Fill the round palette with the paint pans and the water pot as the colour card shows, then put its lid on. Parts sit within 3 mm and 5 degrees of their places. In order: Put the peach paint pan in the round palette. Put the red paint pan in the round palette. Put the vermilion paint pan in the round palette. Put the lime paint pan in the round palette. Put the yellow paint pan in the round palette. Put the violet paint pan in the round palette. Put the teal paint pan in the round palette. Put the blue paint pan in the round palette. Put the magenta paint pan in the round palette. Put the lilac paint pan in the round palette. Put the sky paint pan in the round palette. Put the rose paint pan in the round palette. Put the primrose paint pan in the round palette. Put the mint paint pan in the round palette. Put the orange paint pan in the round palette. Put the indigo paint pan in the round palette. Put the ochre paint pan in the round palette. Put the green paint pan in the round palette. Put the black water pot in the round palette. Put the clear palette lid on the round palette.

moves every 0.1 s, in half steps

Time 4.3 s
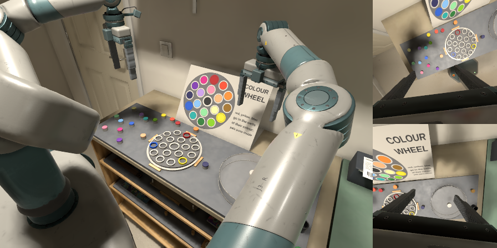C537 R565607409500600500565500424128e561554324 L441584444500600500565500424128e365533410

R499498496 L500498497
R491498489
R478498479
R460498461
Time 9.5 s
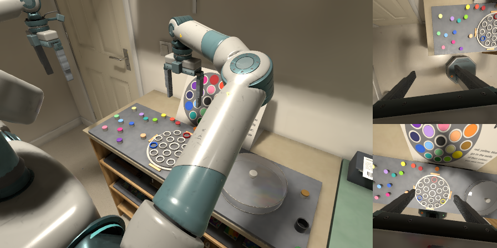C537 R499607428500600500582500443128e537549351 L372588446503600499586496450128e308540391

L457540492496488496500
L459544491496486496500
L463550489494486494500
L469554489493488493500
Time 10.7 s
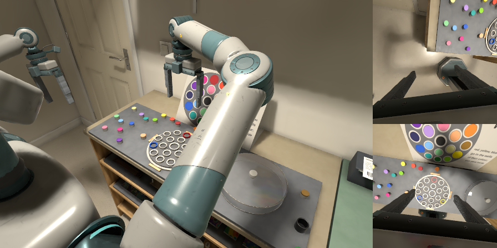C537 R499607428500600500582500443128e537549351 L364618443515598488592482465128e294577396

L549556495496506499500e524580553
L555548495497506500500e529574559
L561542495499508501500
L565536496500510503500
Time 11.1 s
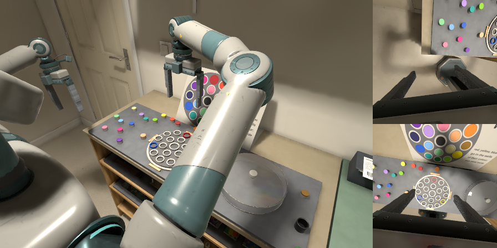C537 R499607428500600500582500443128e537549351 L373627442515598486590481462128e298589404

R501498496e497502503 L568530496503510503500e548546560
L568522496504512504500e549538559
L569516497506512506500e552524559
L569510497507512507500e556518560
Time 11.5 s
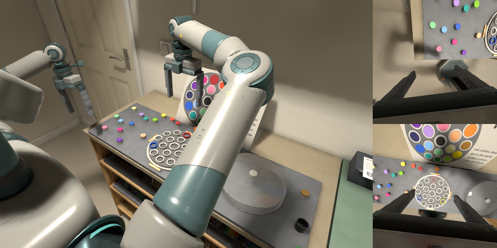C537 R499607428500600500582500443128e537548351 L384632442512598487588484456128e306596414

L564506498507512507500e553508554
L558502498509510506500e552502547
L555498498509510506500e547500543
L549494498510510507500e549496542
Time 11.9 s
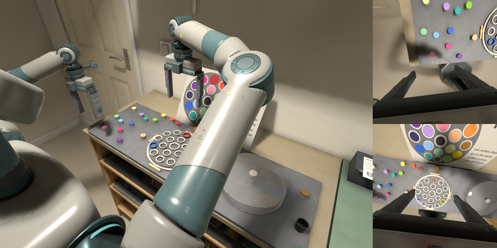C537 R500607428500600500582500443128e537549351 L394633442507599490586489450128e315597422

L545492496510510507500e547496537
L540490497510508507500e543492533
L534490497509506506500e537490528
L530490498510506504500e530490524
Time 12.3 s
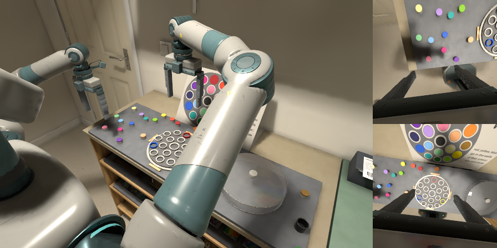C537 R500607428500600500582500443128e537548351 L400632442503600495584495446128e323595428

L524492498507506504500e526492519
Re496506504 L518492498506504503500e520492514
L513494498e516494510
L508496497e509498506
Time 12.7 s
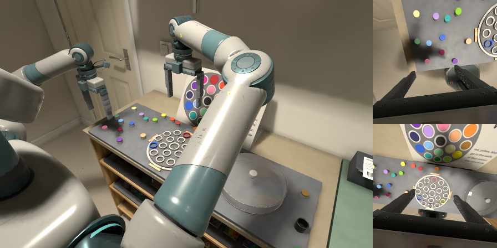C537 R500607428500600500582500443128e537548351 L404631443500600499582499443128e326594430

L506496497501500501500e507496504
Le503498503
hold
hold
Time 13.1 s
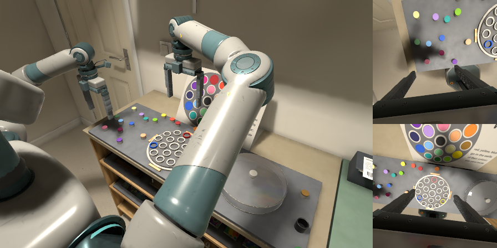C537 R499607428500600500582500443128e537549351 L405631443500600500582500443128e327593431

hold
hold
hold
L500496494
L500494494
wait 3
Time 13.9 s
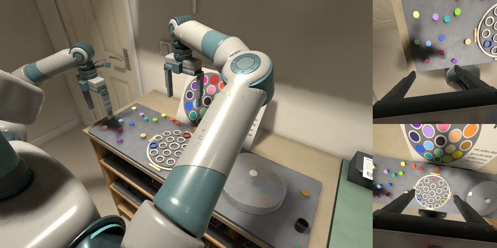C537 R499607428500600500582500443128e537549351 L405630442500600500582500443128e327593431

R503496494500500500460 L504500496501500499460
R515490481500500500460 L520508494501500499460
R532484464500500500460 L541518489500500500460
R556484440500500500460 L572532483500502500460e560504533
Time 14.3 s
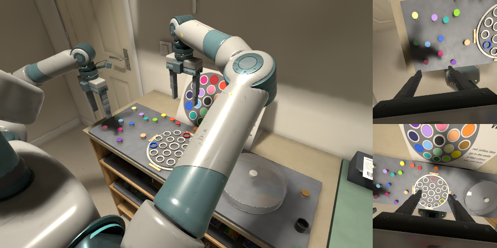C537 R501606426500600500582500443086e539548349 L407632442500600500582500443088e329593432

R576490421500500500460 L597542480500502500460e579506543
R590496407500500500488 L613550478500500500482e596508548
R596498401 L620554477e605514546
R596498398 L623556477
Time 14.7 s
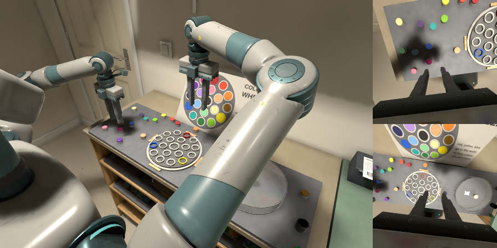C537 R515605412500600500582500443044e553547336 L425640439500600499582500443040e343595439

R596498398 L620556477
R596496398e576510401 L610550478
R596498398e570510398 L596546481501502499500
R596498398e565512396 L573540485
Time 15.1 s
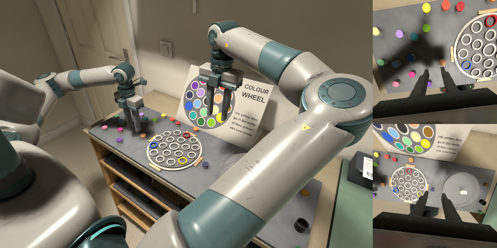C537 R531604396500600500582500443044e566548319 L443649436499600499582500443040e361598444

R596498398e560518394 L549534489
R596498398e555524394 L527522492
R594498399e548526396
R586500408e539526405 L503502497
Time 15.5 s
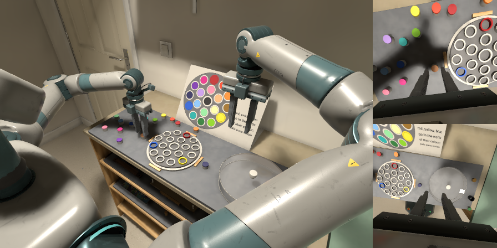C537 R545605381500600500582500443044e576551300 L450653435500600500582500442040e367601446

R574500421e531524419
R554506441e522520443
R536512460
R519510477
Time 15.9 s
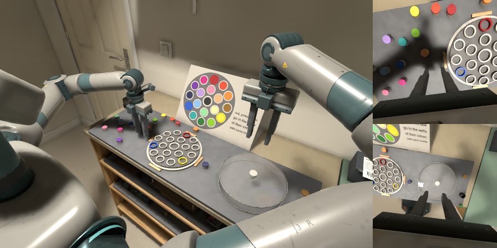C537 R558606368500600500582500443044e581555288 L450654434500600500582500442040e367601446

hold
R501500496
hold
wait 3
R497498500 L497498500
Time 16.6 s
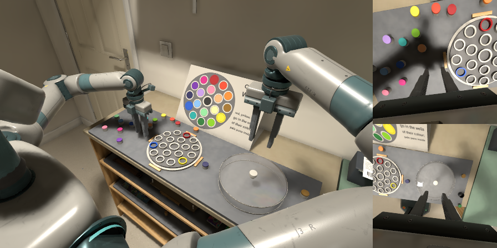C537 R559607367500600500582500443044e581556287 L450654434500600500582500442040e367601446

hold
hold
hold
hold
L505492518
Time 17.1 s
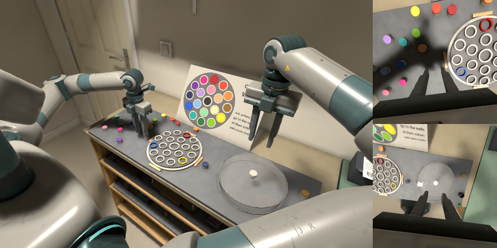C537 R559606367500600500582500443044e581556287 L450654435500600500582500442040e367601445

L511486541
L518484570
L523490586
L521496585
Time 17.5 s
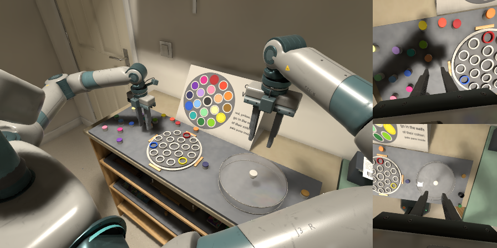C537 R559606367500600500582500443044e581556287 L453652446500600499582500442040e369600446

L518498570
L512502548
L508506530
L503508514
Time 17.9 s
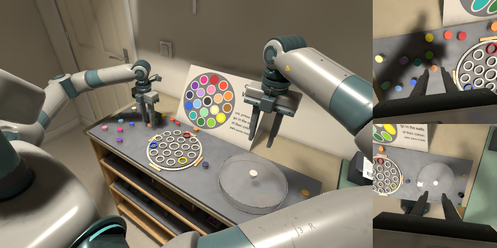C537 R559606367500600500582500443044e581556287 L455653454500600499582500442040e372600446

L500510506
hold
hold
hold
hold
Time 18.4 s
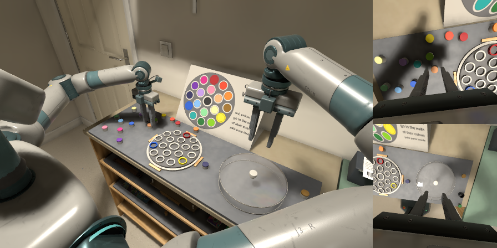C537 R559606367500600500582500443044e581556287 L455654455500600500582500442040e372601446

L499516499
L499532499
L497534500
L497524500
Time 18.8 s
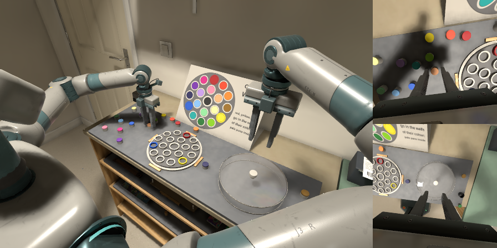C537 R559606367500600500582500443044e581556287 L455658455500600500582500442040e371603446

hold
hold
hold
L500498497500498500460
hold
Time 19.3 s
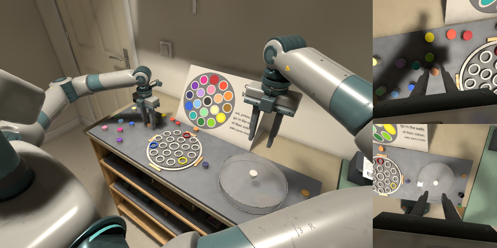C537 R559606367500600500582500443044e581556287 L455659455500600500582500442034e371604446

hold
hold
L499494499
L499478499
L501458496
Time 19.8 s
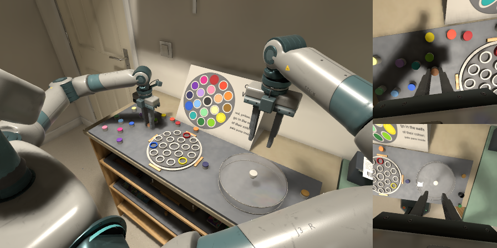C537 R559606367500600500582500443044e581556287 L455659455500600500582500443025e371603446

L514442486
L529436470
L553448451
L572464434e575466506
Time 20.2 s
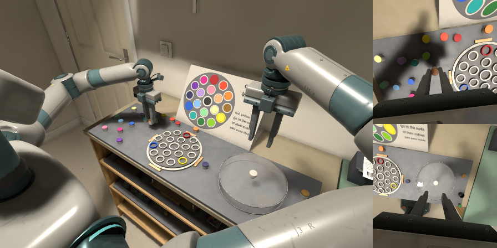C537 R558606367500600500582500443044e581556287 L459649451500600500582500443025e376599447

L584482422e585462504
L589490416e593466498
L592496414e598484497
L593498412e603494491
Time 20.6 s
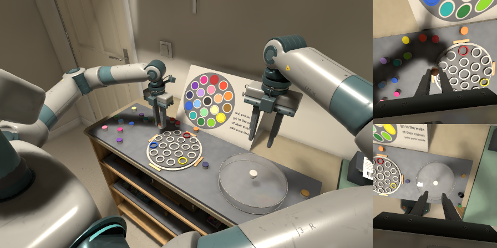C537 R559606367500600500582500443044e581555287 L474647438499600500582501443025e391594447

L592500414
L592498414
L588498418
L582498424
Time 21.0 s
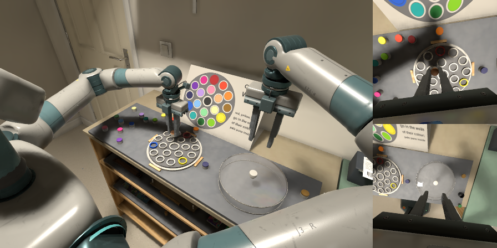C537 R559607367500600500582500443044e581555287 L489647424499600500582500443025e408593444

L567504437
L551508450
L533516468
L519520480
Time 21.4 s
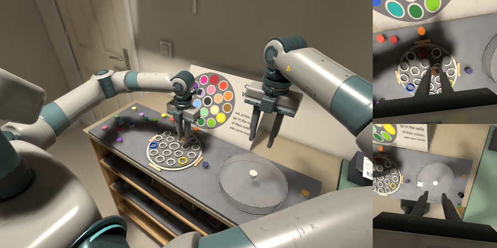C537 R559607367500600500582500443044e581555287 L499649415499600500582500443025e420594441

L508518489
L501514496
L499508499
hold
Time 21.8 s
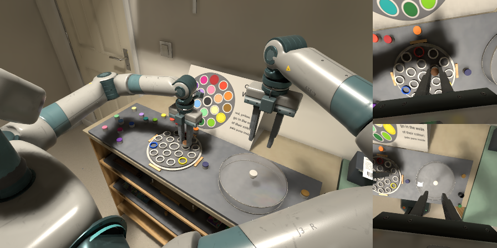C537 R559607367500600500582500443044e581555287 L501651414500600500582500443025e421596440

hold
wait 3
L496498499
L494498500
hold
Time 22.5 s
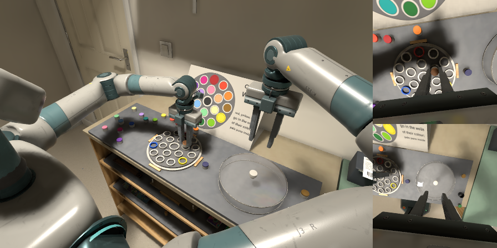C537 R559607367500600500582500443044e581555287 L501652414500600500582500443025e421596441

hold
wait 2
L499508499
L497518497
L497522497
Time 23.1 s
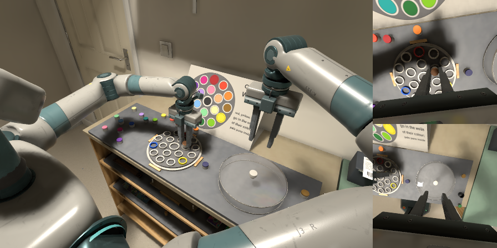C537 R559607367500600500582500443044e581555287 L500653414500600500582500443025e421597441

L496518499
hold
hold
R496498499
hold
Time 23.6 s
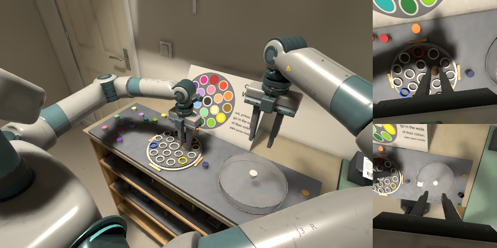C537 R559607367500600500582500443044e581555287 L500655414500600500582500443025e420598441

hold
L497500497500500500510
hold
hold
hold
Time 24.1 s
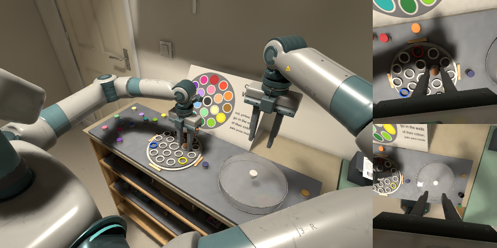C537 R559607367500600500582500443044e581555287 L500656414500600500582500443035e420599441

L499486501
L497468500
L495456511500496500500
L489458528500486500500e489472506
